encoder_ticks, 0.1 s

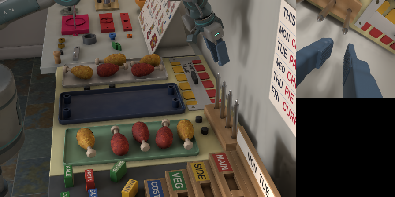R joints 26 61 39 11 60 -31, 800 -334 226, 37 0 -93, -1 100 0, 24. Torso joints 266. Camera 77 -1534 912, 31 80 -52, 93 -38 -2
2347,2741,2492,2173,2735,1700,24,266

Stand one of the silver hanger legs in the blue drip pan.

2348,2751,2535,2180,2684,1687,24,266
